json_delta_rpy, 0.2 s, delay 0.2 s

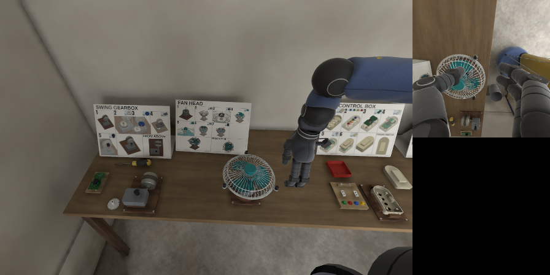R 471 -409 308, -1 0 -100, -96 28 1, 70, tips 0 -47 177, 15 45 178, -15 45 178. Base. Camera 134 -28 891, 69 -16 -71, -23 -97 0

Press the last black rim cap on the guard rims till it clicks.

{"done": true}
